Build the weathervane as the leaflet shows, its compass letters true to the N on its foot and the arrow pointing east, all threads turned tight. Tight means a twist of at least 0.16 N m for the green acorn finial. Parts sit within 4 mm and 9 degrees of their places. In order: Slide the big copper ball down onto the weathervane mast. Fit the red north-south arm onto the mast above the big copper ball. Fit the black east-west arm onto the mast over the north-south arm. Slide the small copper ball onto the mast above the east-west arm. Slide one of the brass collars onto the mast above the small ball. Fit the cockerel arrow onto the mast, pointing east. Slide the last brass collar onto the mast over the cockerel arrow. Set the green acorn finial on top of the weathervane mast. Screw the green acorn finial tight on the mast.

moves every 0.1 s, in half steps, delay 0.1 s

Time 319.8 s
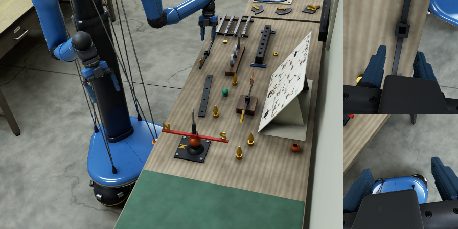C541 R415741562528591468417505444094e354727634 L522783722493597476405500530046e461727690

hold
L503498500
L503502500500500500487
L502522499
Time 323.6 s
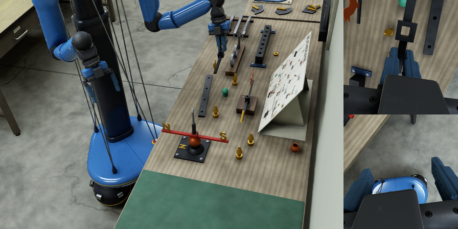C541 R415741562528591468417505444094e354727634 L536753647509596472405517526012e458728682

L488466395492500503500
L483466396494502505500
L481468395
L478468395497502505500
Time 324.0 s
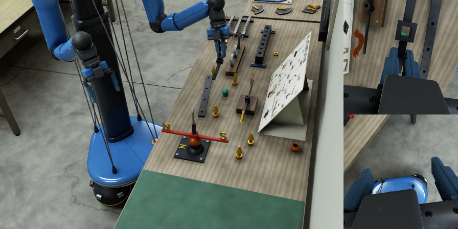C541 R415741562528591468417505444094e354727634 L533747624507595469405516526012e465727677

L473470396498502507500
L471472396499502508500
L469472397502502509500
L466472399502504509500
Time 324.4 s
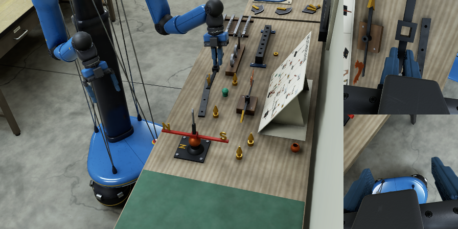C541 R415741562528591468417505444094e354727634 L527741602502595469404511527012e472724667

L462476400503504508500
L459478400503502508500
L457478401502502506500
L454480404504502505500
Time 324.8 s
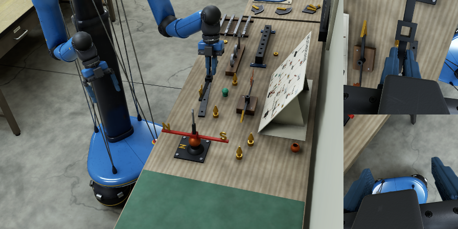C541 R415741562528591468417505444094e354727634 L519736580496596473404504529012e477719653

L452486405502502503500
L452490405502502503500
L453498409
L457504417500500503500
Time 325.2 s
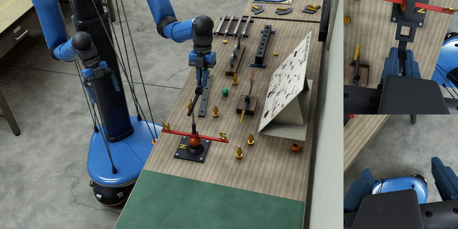C541 R415741562528591468417505444094e354727634 L508734559493597477405501531012e478712638

L471512438
L486514460
L495510481
hold
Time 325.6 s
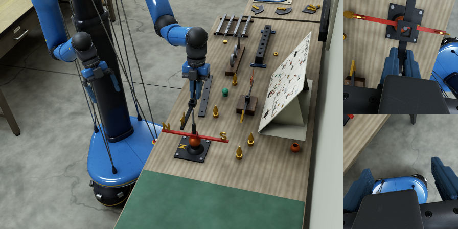C541 R415741561528591468417505444094e354727634 L502738546492597478405500531012e476706629

hold
hold
hold
hold
hold
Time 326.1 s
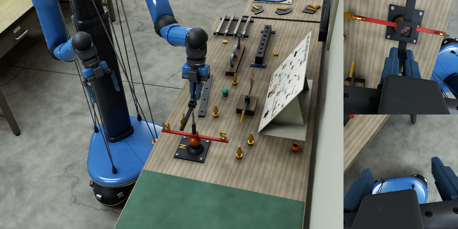C541 R415741562528591468417505444094e354727634 L503738546492597477405500531012e476706629

L498496501
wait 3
L498506501
L500516503
L500522503
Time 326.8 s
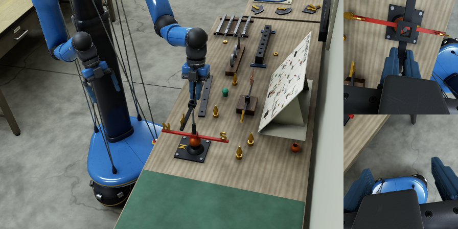C541 R415741562528591468417505444094e354727634 L502738546492597477405500531012e476706629

L500524503
L498536501
L498550501
L500560500
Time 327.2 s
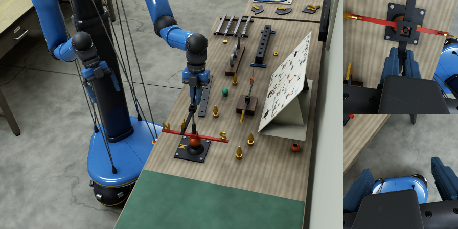C541 R415741562528591468417505444094e354727634 L502745547492597477405500531012e475708631

L500562500
L498548501
L498532501
L500524500
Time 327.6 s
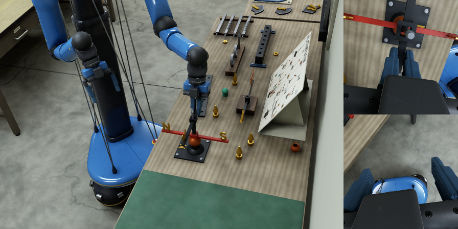C541 R415741562528591468417505444094e354727634 L502758547492597477405500531012e474709633

L500526500
L500540500
L498552501
L500546503
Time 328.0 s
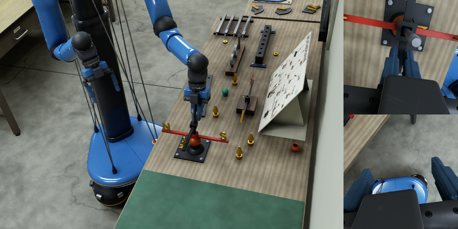C541 R415741562528591468417505444094e354727634 L502766546492597477405500531012e474709633

L501530502
L501512502499500498500
hold
hold
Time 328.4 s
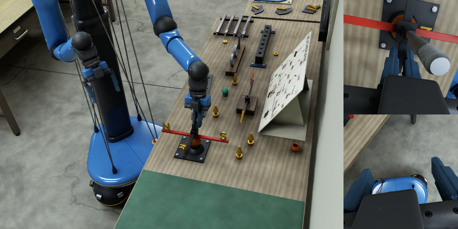C541 R415741562528591468417505444094e354727634 L502774546493597477405500531012e474709633

L498498501500500500520
hold
hold
hold
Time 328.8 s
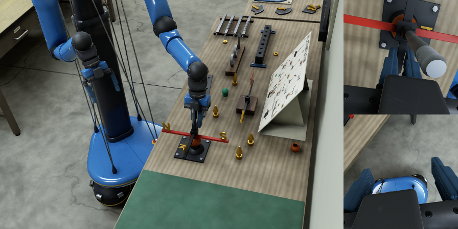C541 R415741562528591468417505444094e354727634 L502774546493597477405501530021e474709633

hold
hold
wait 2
L505472509500496500500
L512446518500488500500
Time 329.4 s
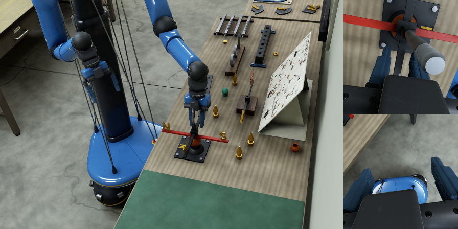C541 R415741562528591468417505444094e354727634 L502774547493597477405501531032e474709633

L531430532500476500500
L550426547500462500500
L569438560501454502500
L579452567501448502532
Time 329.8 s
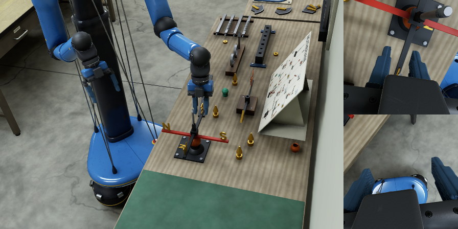C541 R415741562528591468417505444094e354727634 L509760553498597476401501513032e475713638

L584464571503444500500
L586472572503442500500
L584480574500440500500
L587484577502440499500
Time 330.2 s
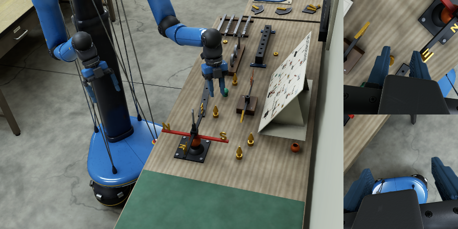C541 R415741562528591468417505444094e354727634 L526751568506597477404500472041e479715645

L587488577503442500500
L585490578501442502500
L585494578500444500500
L584496579502450499500
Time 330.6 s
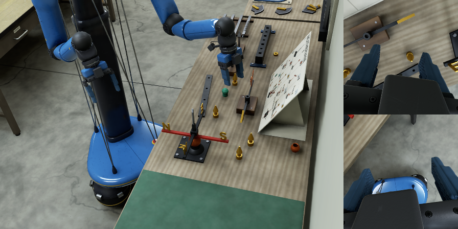C541 R415741562528591468417505444094e354727634 L545748585515597483426500433064e484715650

L577496574503458500500
L568496566501464502500
L551498549500474500500
L533498532502486499500
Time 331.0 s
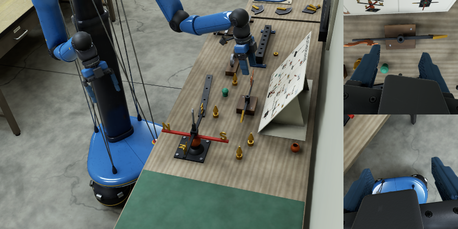C541 R415741562528591468417505444094e354727634 L562747602519598490452500412064e490714654

L515498516502494499500
hold
hold
hold
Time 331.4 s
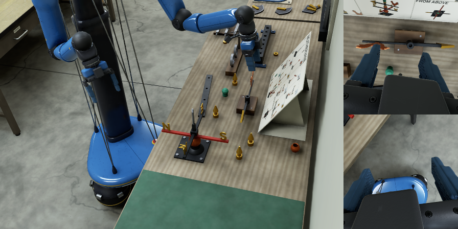C541 R415741562528591468417505444094e354727634 L567747606520598491459500409064e492713655

hold
B501499499
B504499498
B509498497
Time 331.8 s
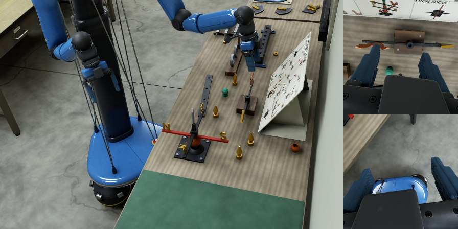C541 R415741562528591468417505444094e354727634 L567747605520598491458500409064e492713655

B514497495
B518495493
B521494492
B525493491
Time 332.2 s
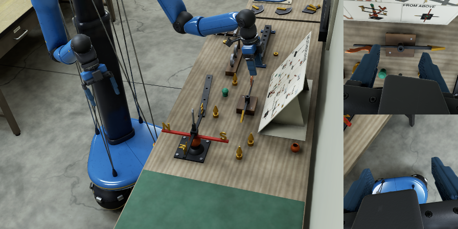C541 R415741555527590467416505445094e355727629 L567747596520598491457500410064e494713648

B529492489
B531491488
B533491487
B535491486
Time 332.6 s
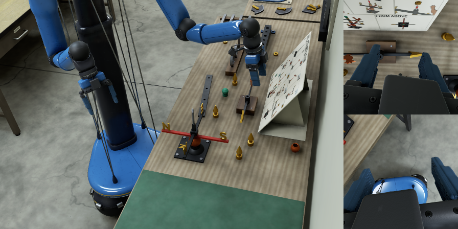C541 R415741542526590466415505448094e357727618 L569747578520598490454500411064e497713633

B537490485
B537490486
B537490486
B537490486
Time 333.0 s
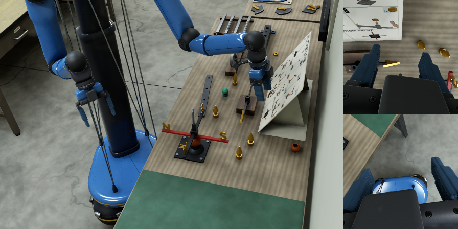C541 R414741524524591465412505452094e360727604 L569747554519598490450501414064e500713612

B536490486
B535490486
B533491487
B530492488
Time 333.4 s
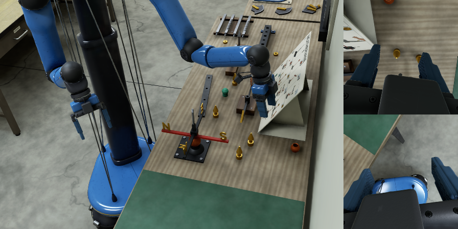C541 R412741508523591464410505456094e362727590 L569747531519598489446501416064e502713592

B526493490
B523494491
B520495492
B516496494
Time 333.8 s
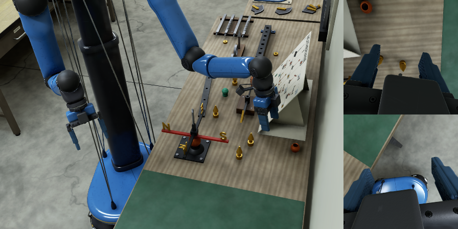C541 R411741496522591464409505459094e363727579 L568747514518598488444501417064e503713577

B511497496
B507498497
hold
hold
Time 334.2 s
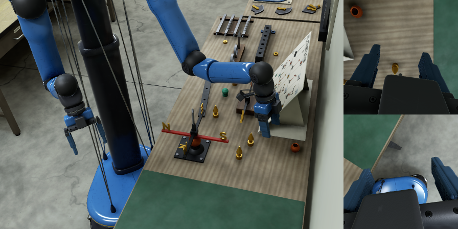C541 R410741492521591463409505460094e363727574 L567747507518598488443501418064e503713570

hold
R500504503 L500504503
R500518500e500518500 L500518500e500518500
R500534497e502536499 L500534497e502536499
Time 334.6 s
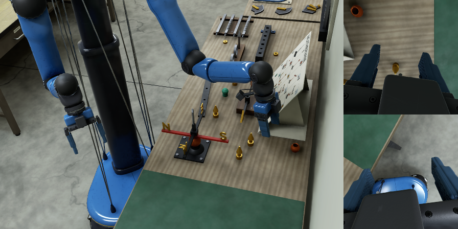C541 R410742493521590463409505460094e363727575 L567748508518598488443500418064e503713570

R500546497e500544500 L500548497e500544500
R500550500e498540504 L502550499e498542501
R500546503e498540504 L498546501e498542501
R498542501e500540500 L498540501e500542500
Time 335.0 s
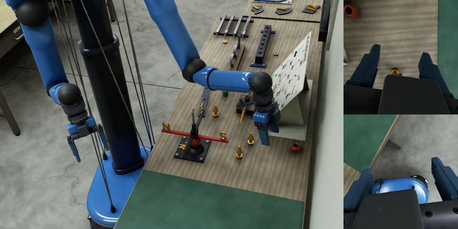C541 R410752492521591463409505460094e363735575 L568759508518598488443501418064e503722570

R500540500e502542499 L498538501e500540500
R500536500e502542496 L500534500e502540499
R500522500e504538492 L500524500e503536498
hold
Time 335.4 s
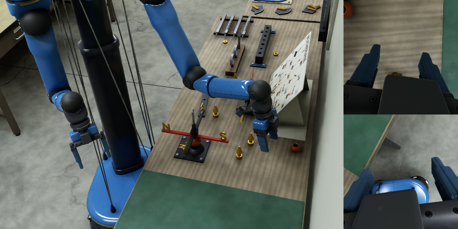C541 R410761492521591463409505460094e363745575 L567767508518598488443501418064e503731570

hold
hold
hold
hold
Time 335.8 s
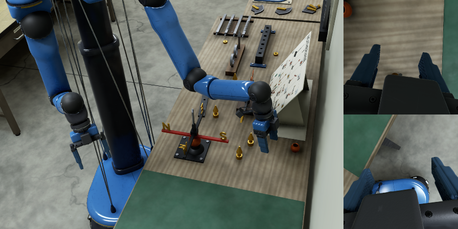C541 R410761492521591463409505460094e363747574 L567767508518598488443501418064e503733570

L520510512500490500500
L541520526500480500500
L550526534500474500500
L551528536500468500500
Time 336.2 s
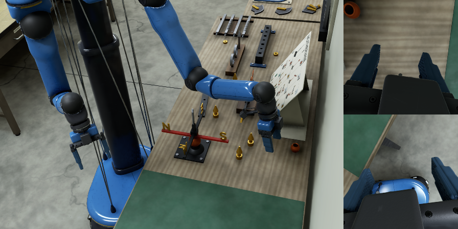C541 R410761492521591463409505460094e363747574 L573770512519598490451501413064e505733570

R500500500 L551526536500464500500
L550524534500464500500
L549524535500466500500
L550524537500466500500
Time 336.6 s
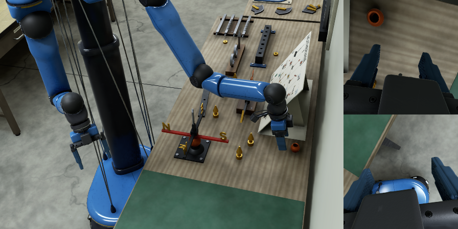C541 R410761492521591463409505460094e363747574 L584776519521598495475501403064e510731571

L551524539500466500500
L551524539500470500500
L543518532500478500500
L531512524500486500500
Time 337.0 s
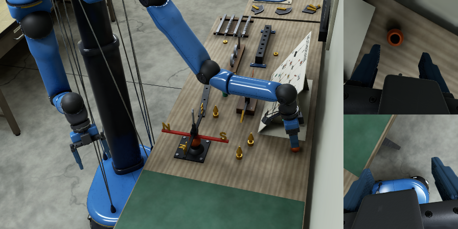C541 R410761492521591463409505460094e363747574 L595782528521598500499501400064e516727572

L517506512500492500500
hold
hold
hold
hold
